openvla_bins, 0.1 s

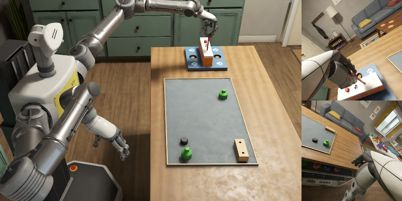R -144 172 1146, 2 77 63, 91 25 -33, 104, tips 9 -10 133, 25 112 135, 7 113 135, -11 113 131. L 330 -376 1796, 6 77 64, -99 14 -7, 8, tips 17 -38 134, 26 -62 136, 6 -63 135, -11 -47 60. Base. Camera 1052, -2 -77 -63

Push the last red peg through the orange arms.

128 128 128 128 128 128 255 128 128 128 128 128 128 128 128 128 128 128 128 128 130 129 128 128 128 0 128 128 128 128 128 128 128 128 128 128 128 128 128 128 128
